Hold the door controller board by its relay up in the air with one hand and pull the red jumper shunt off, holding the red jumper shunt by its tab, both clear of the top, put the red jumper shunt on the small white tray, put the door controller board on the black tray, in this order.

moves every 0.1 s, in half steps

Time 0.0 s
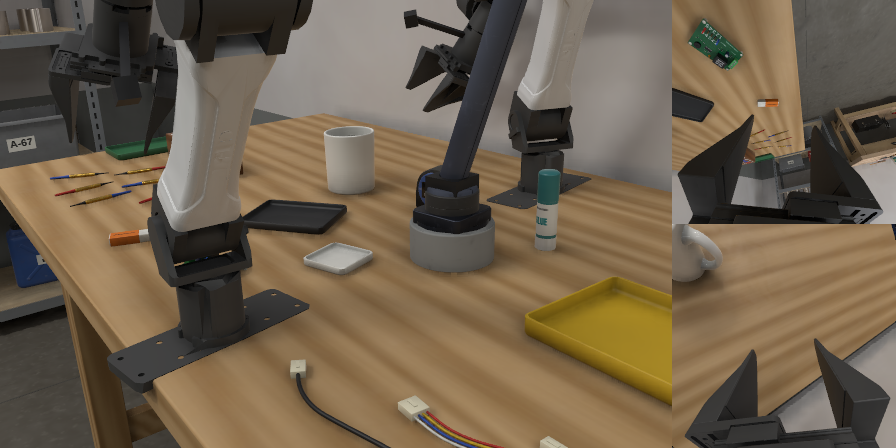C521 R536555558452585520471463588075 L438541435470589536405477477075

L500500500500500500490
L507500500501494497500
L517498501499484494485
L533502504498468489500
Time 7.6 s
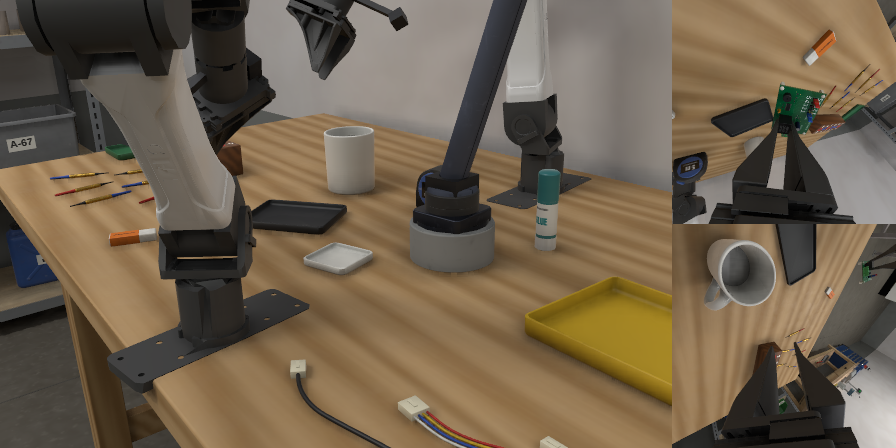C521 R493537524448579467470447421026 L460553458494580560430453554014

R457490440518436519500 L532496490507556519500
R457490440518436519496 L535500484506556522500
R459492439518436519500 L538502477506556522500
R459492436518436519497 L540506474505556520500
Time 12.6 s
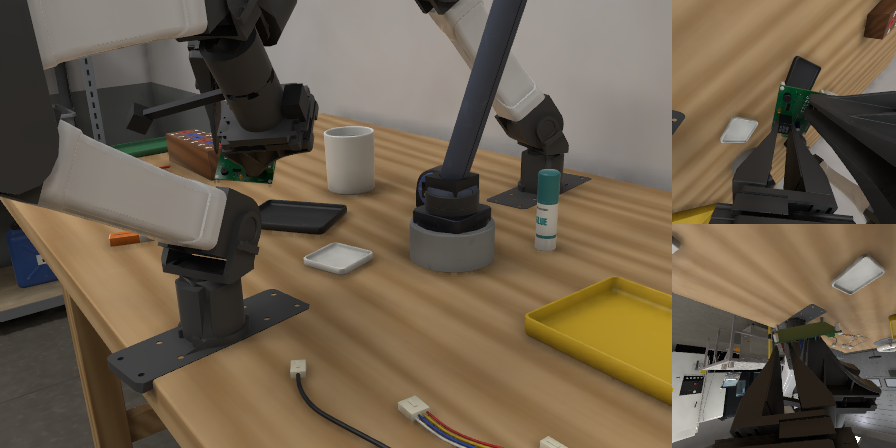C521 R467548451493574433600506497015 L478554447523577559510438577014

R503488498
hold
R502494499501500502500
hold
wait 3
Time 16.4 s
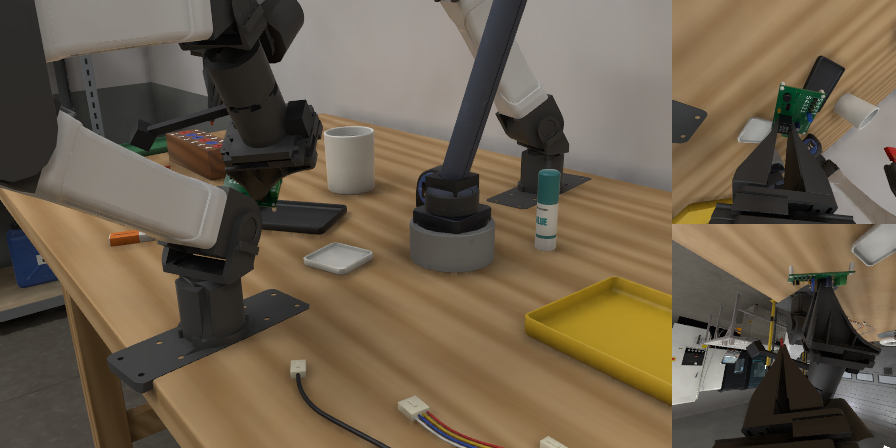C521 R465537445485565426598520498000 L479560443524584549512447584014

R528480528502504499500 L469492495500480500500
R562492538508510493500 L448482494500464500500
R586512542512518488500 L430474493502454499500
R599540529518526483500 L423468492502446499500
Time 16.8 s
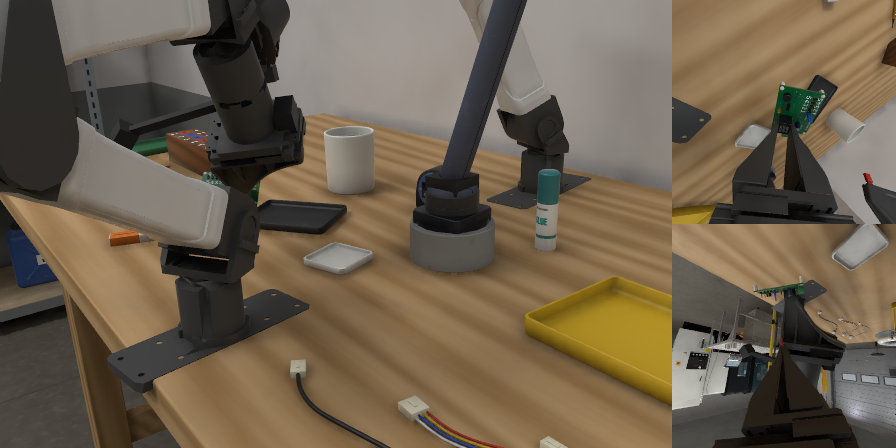C521 R473536450483568429598517494000 L471558442516584552498448585014

R599562513519532482500 L418468491502442499500
R593582489522532478500 L417470489503442501500
R585592475522532478500 L415472490503442501500
R570598461522532478500 L421474489500446500500
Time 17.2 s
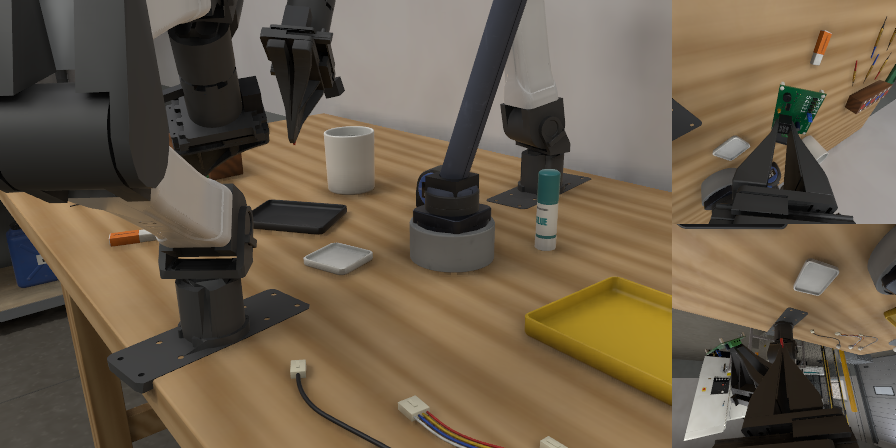C521 R489548450480578441597507477000 L457554440498584555470447579014

R557600452521530480500 L428476489500452500500
R544594448518526483500 L445480491500462500500
R531586451515522486500 L461486493500472500500
R523574461512518488500 L476490495
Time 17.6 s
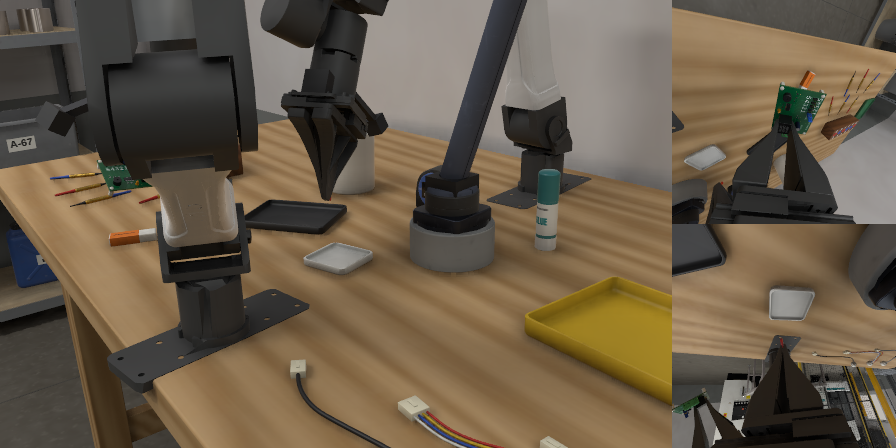C521 R496562443480586452593502463000 L448551438485584552453448571014

R517558474508512490500 L486492499503492501500
R510536485506508494500 L494494501503496501500
R507522491
hold
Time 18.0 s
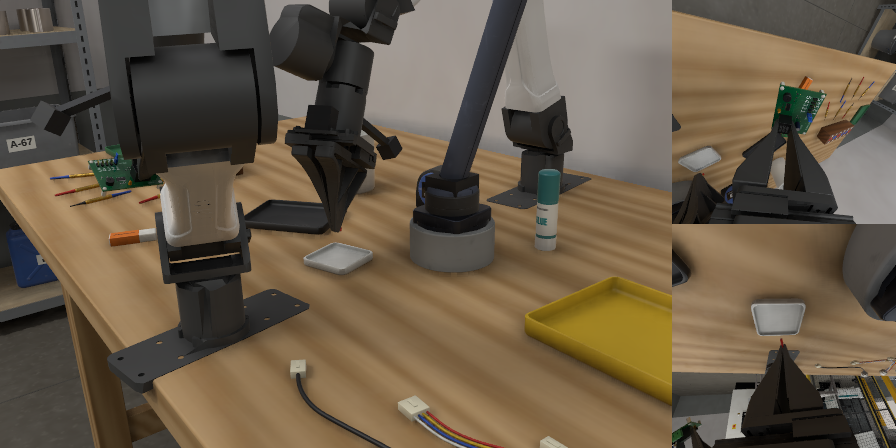C521 R499571438480588458590499456000 L446551437483584551449448569014

hold
hold
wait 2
R499522503501500497500
R497534507
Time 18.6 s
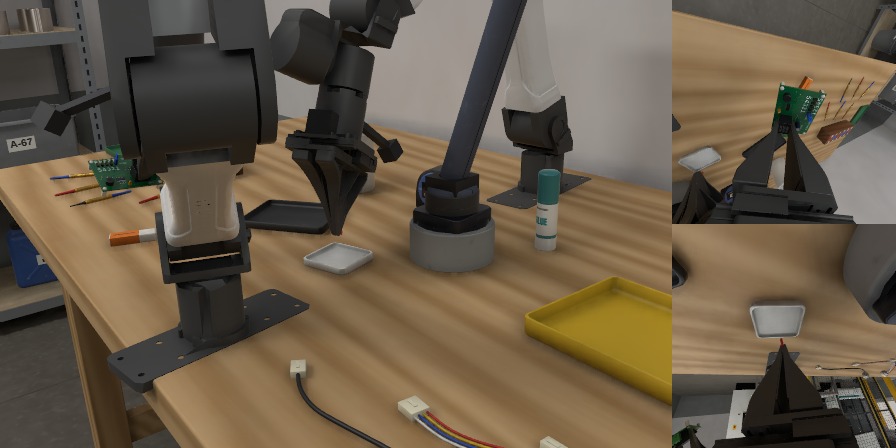C521 R499573439480589458590499456000 L446551437483584551449448568014

R499544505
R497542507
R496534505
R498528504
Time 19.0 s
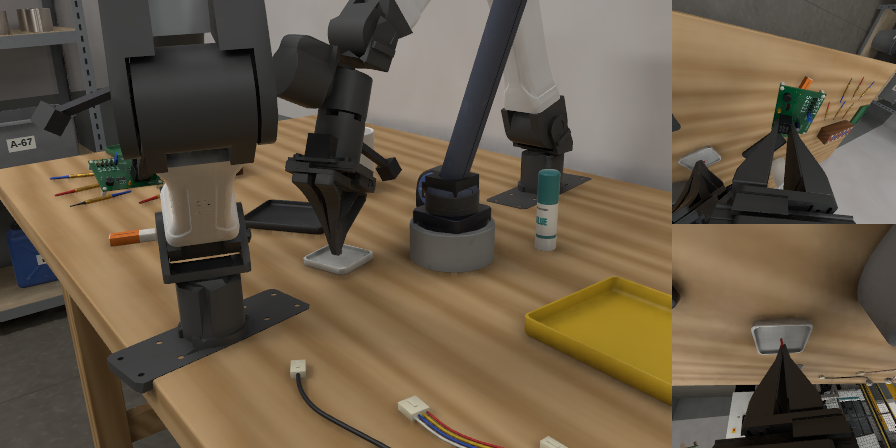C521 R498579439481589458590499456000 L446551437483584551449448568014

hold
hold
R503510501
hold
hold
R500500500500500500500
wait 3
R500502500500500500514
hold
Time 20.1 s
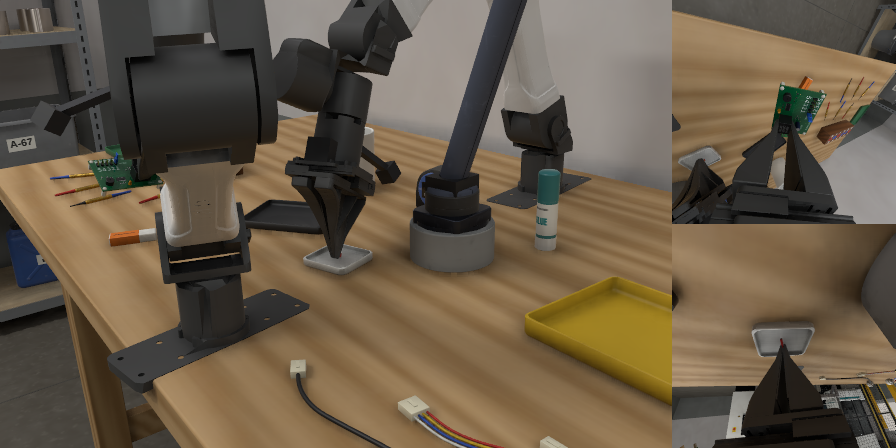C521 R498579439481589458590499456000 L446551437483584551449448568014

R500500500
hold
hold
hold
R502488503 L509500515497508499500
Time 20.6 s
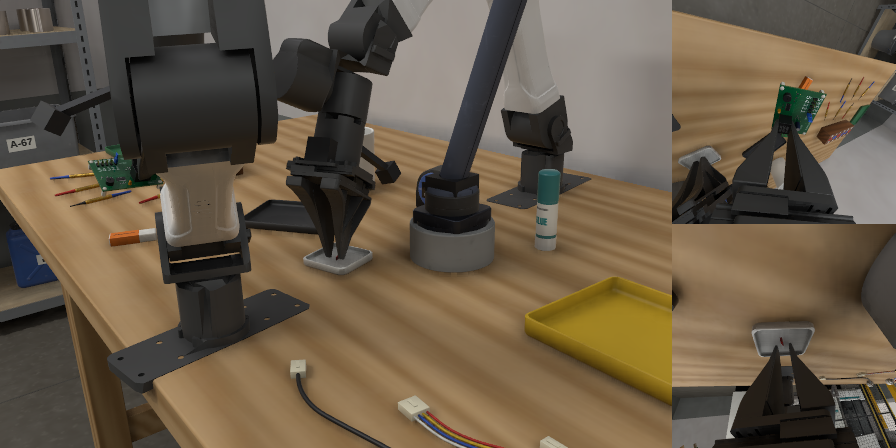C521 R498579439481589458590499456014 L446551438483584551449448569014

R509472507 L525506530492518498500
R524450516 L545514548484530496500
R535432528500500500500 L559518560481540495500
R552424536 L571518567478546494500
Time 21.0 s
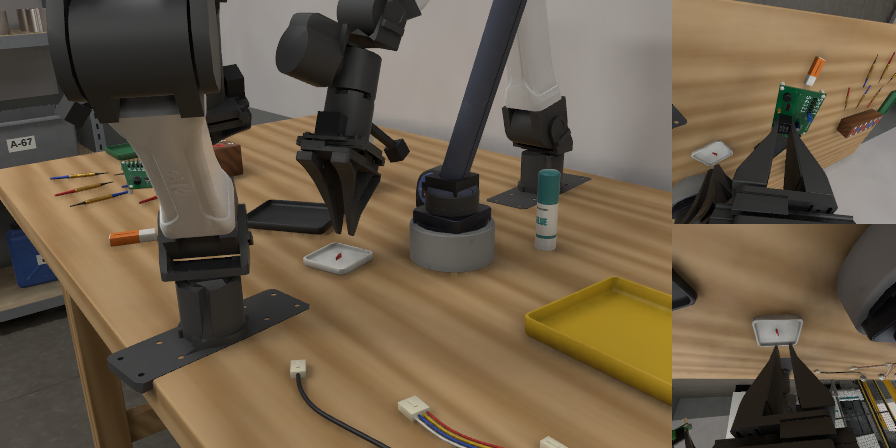C521 R502571443481589458590499456014 L454554445495590544462457582014

R563428544500500500508 L575518567475548494500
R572436550 L578520568474550492500
R575442551501500497514 L578524568473550493500
R570446547 L575524567474550492500
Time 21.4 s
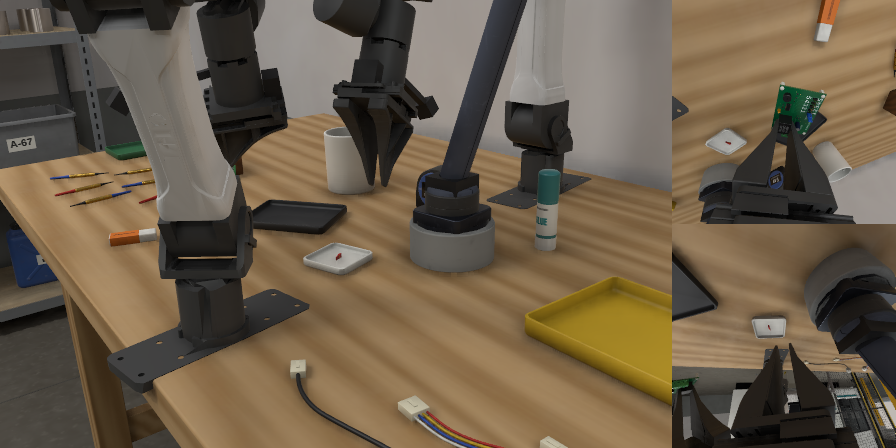C521 R512561450481589458590499456014 L465557455508595531483471594014

R562450542500500500520 L575522567474550492500
R548460534 L575522567474550492500
R534472526 L574524565474550492500
R522484517 L570528558474548492500
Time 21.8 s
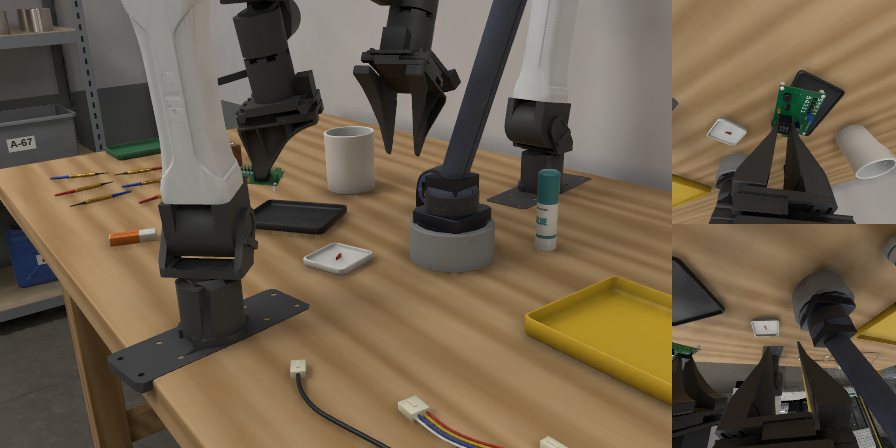C521 R521553456480589458590499457034 L479562468521597509514488598014

R514492512 L562530554477542493500
L548528541481532495500
L534524529486524497500
L522516517492516498500
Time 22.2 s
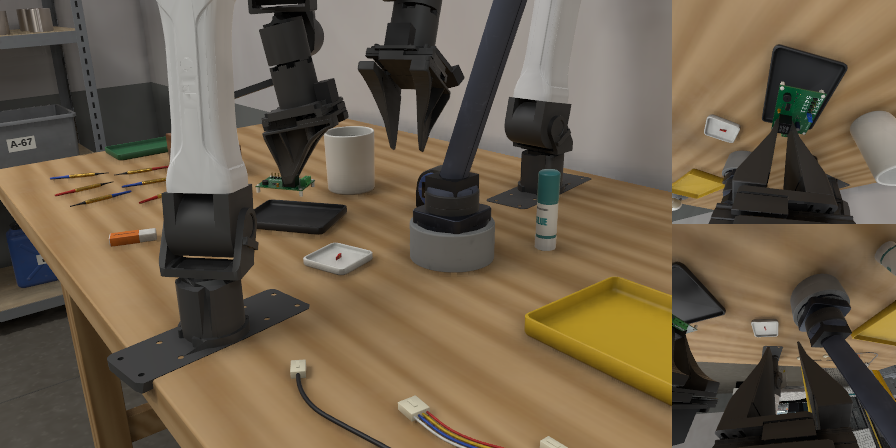C521 R522552457481589458590499456034 L486566475524597495532497595014

L512508512
hold
hold
L505500501
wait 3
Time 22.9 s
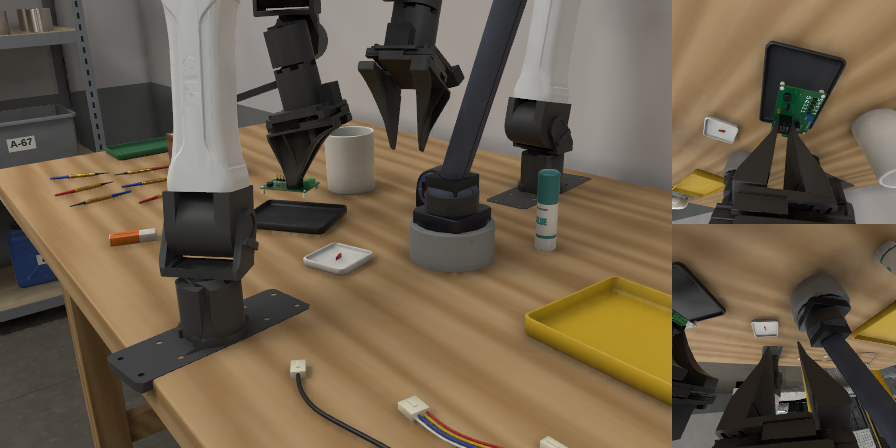C521 R522552457481589458590499456034 L487567476524597493534498594014

L503518501499500498500
L505538501500500496500
L506550499499502494500
L507550496500502496500
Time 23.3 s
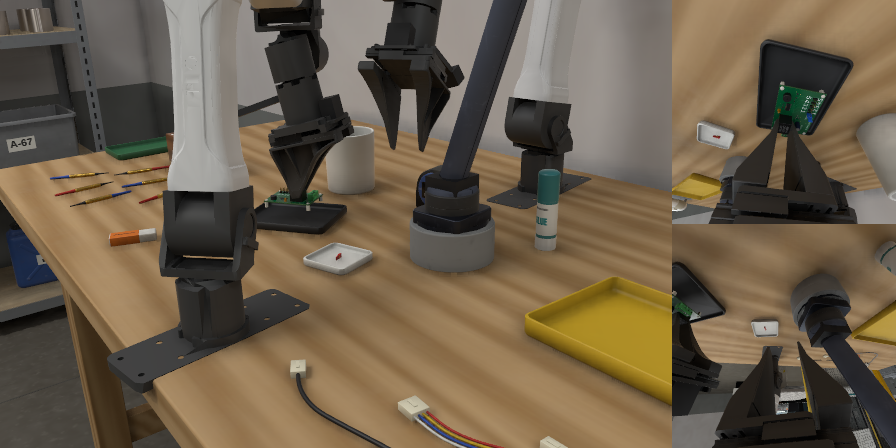C521 R522552457481589458590499456034 L488573476526596493534497594014

L503542498
L500532500501500497500
L500520500
hold
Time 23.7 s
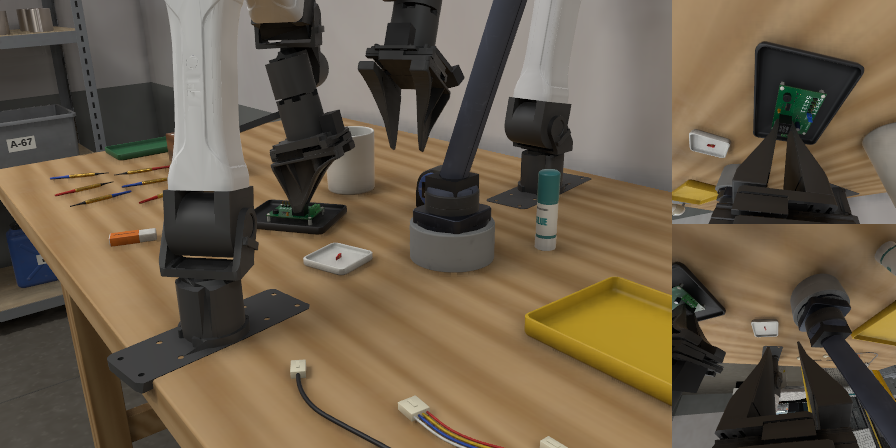C521 R522552457481589458590499456034 L488577476527596494534497594014

hold
L502508499499500498510
L502508499499500498506
hold
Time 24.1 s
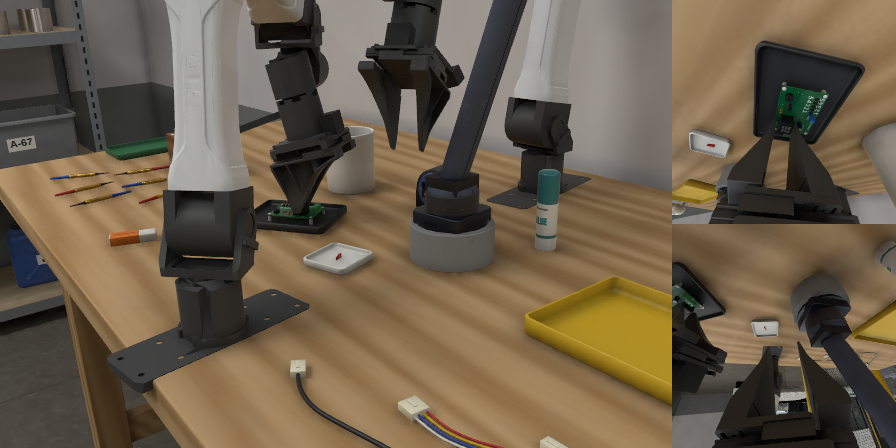C521 R522552457481589458590499456034 L488577476527596494534497594020

hold
L499498498
L496480498
L490454492
L480426486502500499503
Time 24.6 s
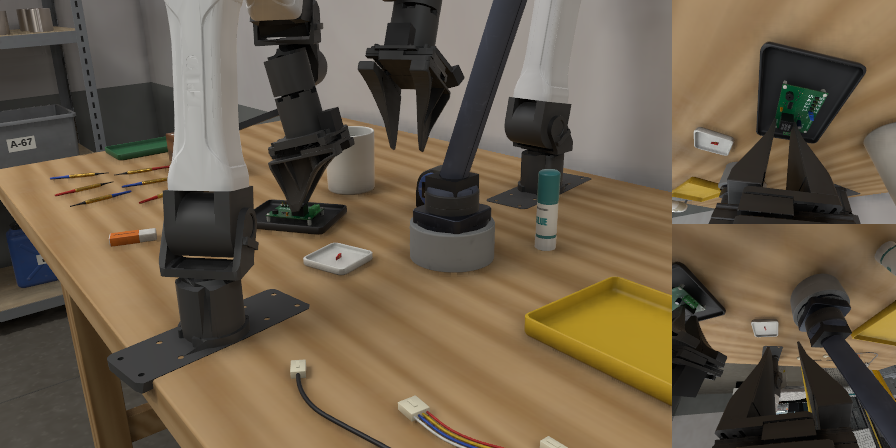C521 R522552457481589458590499456034 L487576475527596492534498594020

L471414478503500498511
L464418470
L464434468502500499509
L469448472
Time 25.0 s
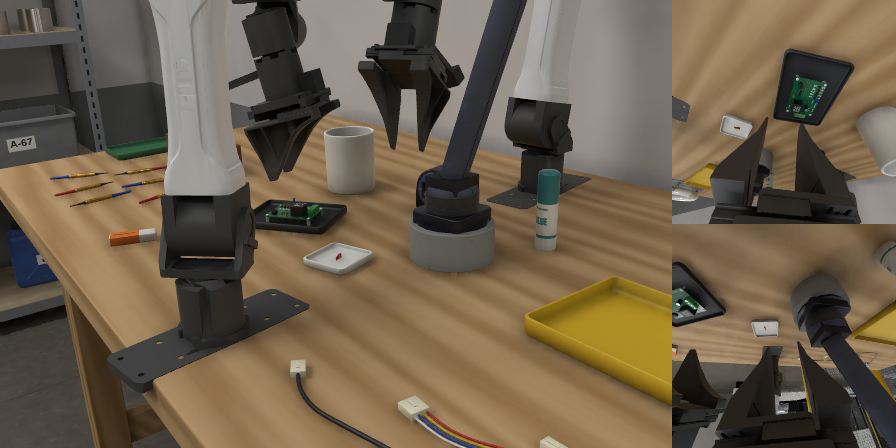C521 R522552457481589458590499456034 L481561471527596494534497594040

L479464480
hold
hold
hold
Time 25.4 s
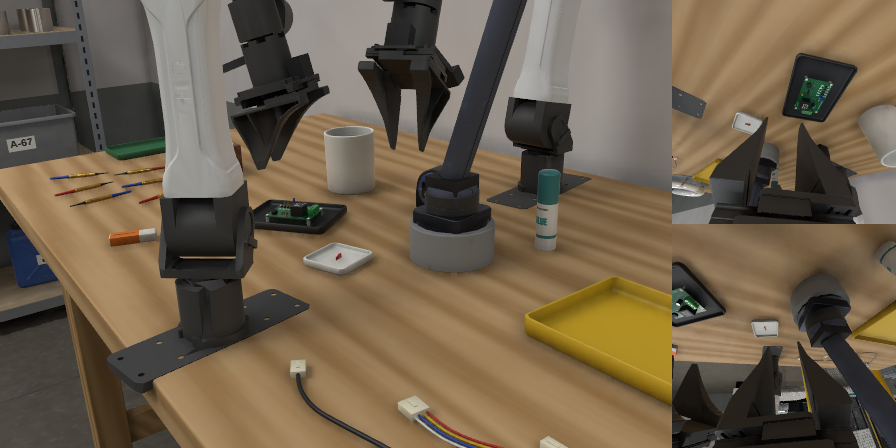C521 R522552457481589458590499456034 L479558468527596493534497594040

hold
hold
hold
hold
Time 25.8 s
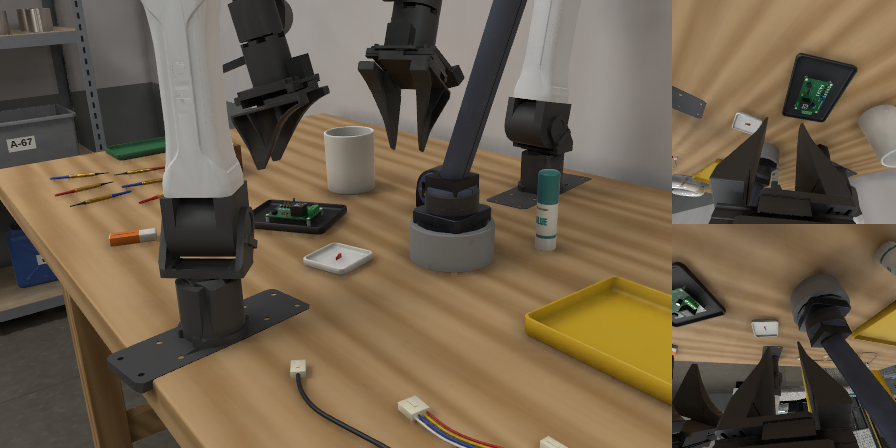C521 R522552457481589458590499456034 L479558468527596493534497594040

hold
hold
hold
hold
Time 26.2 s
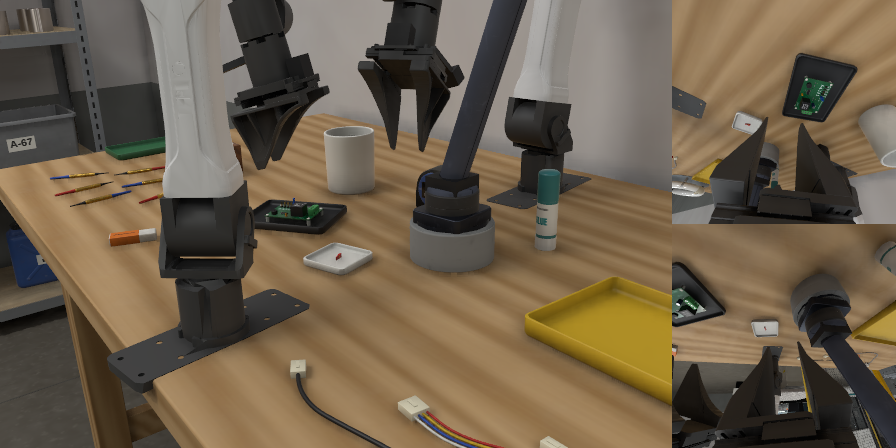C521 R522552457481589458590499456034 L479558468527596493534497594040

done
